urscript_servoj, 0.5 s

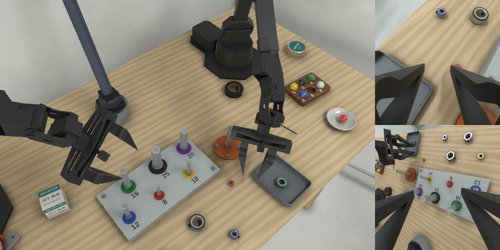R joints 53 -10 110 7 43 -143, 300 -122 215, 29 52 -80, 30 -85 -44, 66. L joints 34 17 108 34 27 130, 442 148 58, 29 -50 -82, -85 -53 3, 36. Camera 668 -260 807, -47 40 -79, 65 76 0
servoj([0.9266, -0.1722, 1.9284, 0.1224, 0.7560, -2.5039]) # right
rq_move(0) # right
servoj([0.5991, 0.3011, 1.8797, 0.5868, 0.4642, 2.2766]) # left
rq_move(116) # left

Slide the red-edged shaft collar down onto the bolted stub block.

servoj([0.7158, 0.3480, 1.8257, 0.3793, 0.5065, 2.4972]) # left
